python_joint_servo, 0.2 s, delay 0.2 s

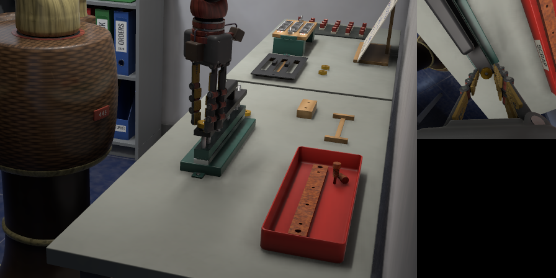R joints 14 19 34 90 0 37 90, 579 -138 120, 1 0 -100, 97 -25 1, 37. Torso joints 257. Base. Camera 1203 -1258 574, -45 82 -36, 87 49 5
arm.servo_j([0.249, 0.324, 0.596, 1.565, 0.004, 0.647, 1.576])
arm.gripper.move(0.037)
torso.move(0.257)
base.move(0.000, 0.000, 0.000)

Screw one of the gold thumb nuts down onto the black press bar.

arm.servo_j([0.248, 0.324, 0.597, 1.563, -0.002, 0.648, 0.605])
